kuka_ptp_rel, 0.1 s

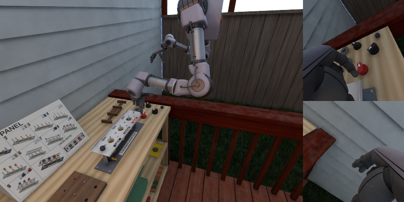R joints -13 21 129 14 -78 13, 400 -329 286, 0 0 -100, 100 0 0, 96, tips 15 -12 123, 26 105 124, 5 106 125, -16 106 122, -40 102 103. L joints -22 29 117 58 -72 -61, 294 285 158, 0 0 -100, -36 93 0, 29, tips 15 -16 124, 23 -77 126, 5 -44 74, -11 -40 66, -27 -38 60. Torso joints 692. Base. Camera -86 1031 686, 33 -80 -49, -93 -36 -4

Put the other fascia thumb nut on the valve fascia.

R: PTP_REL {A1 -0.11, A2 0.48, A3 0.03, A4 0.22, A5 0.13, A6 0.28}
L: PTP_REL {A1 0.03, A2 -0.37, A3 0.02, A4 -0.23, A5 -0.17, A6 -0.06}
L: GRIP(29.5)
SET_base({forward -0.2, left -27.6, turn_left 0.00})
